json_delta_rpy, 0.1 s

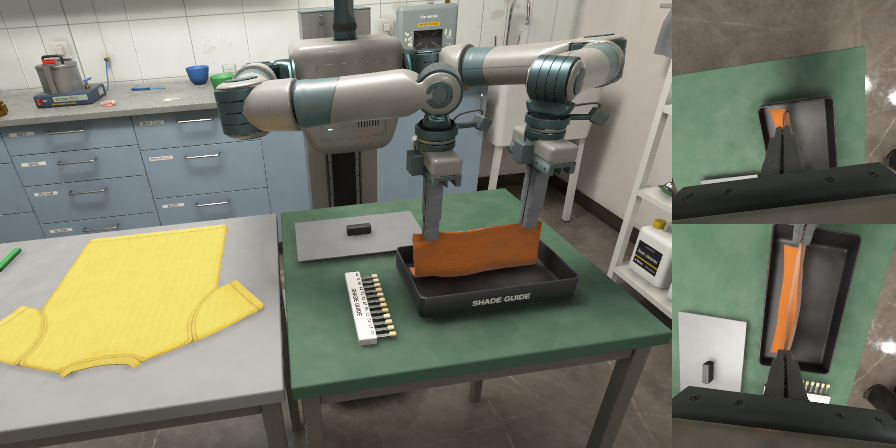R 649 33 109, -1 0 -100, 100 -4 -1, 2. L 656 224 109, 0 0 -100, 100 -3 0, 2. Base. Camera 1315 -240 524, -87 13 -48, 17 98 -5

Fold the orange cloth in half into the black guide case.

{"right": {"position": {"x": 9.5, "y": -0.3, "z": -9.0}, "rotation": {"roll": -0.1, "pitch": -0.2, "yaw": 0.0}, "grip": 0.03}, "left": {"position": {"x": 10.0, "y": -0.5, "z": -9.4}, "grip": 0.03}}
